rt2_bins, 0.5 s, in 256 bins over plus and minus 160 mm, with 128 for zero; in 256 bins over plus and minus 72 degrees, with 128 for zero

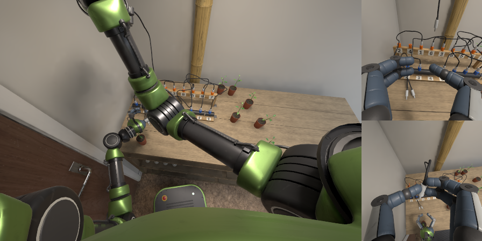R 660 118 1477, 72 -27 -64, -31 -95 5, 5, tips 0 -8 128, 12 15 130, -12 11 132. L 569 140 1077, 95 -26 -17, -27 -96 0, 27, tips 0 22 129, 12 -22 130, -12 -22 131. Base. Camera 101 -7 1709, 50 -7 -86, -13 -99 0

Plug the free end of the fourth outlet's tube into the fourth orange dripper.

0 128 128 128 128 128 128 255 128 128 128 128 128 128 128 128 128 128 128 128 128 128 128 200 128 128 128 128 128 128 128 128 128 128 128 128
